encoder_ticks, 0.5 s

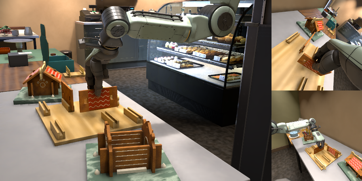R joints 8 13 83 -36 -91 81, 563 -187 97, 0 1 -100, -3 -100 -1, 3, tips 20 45 148, 31 67 150, 9 67 150, -13 48 75. Torso joints 822. Camera 898 668 371, -47 -83 -29, -87 49 1
2138,2198,2992,1636,1009,2975,3,20,45,148,31,67,150,9,67,150,-13,48,75,822

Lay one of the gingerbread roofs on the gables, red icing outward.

2072,2230,3076,1731,855,3020,0,20,53,146,30,63,149,8,63,148,-13,50,70,822
